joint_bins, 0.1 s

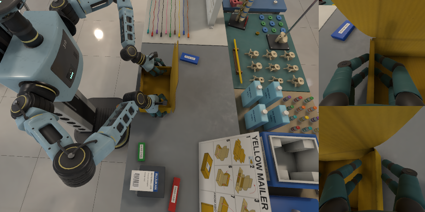R joints 106 47 -122 119 -123 48 5, 513 -118 52, 51 22 -83, -5 -96 -28, 43, tips 19 -29 131, 19 30 131, -19 30 131, -19 -31 131. L joints 96 38 -120 123 -155 71 17, 518 111 43, 77 -1 -64, -2 -100 0, 4, tips 19 10 131, 19 -10 131, -19 -11 130, -19 9 130. Torso joints 581. Base. Camera 505 -448 825, -1 40 -92, 100 0 -1

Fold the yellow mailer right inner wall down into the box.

128 127 128 127 128 130 127 68 128 128 128 128 127 128 128 127 128 128 129 128 128 128 128 128 128 128 128 0 128 128 128 128 128 128 128 128 128 128 128 128 128 128 128 128
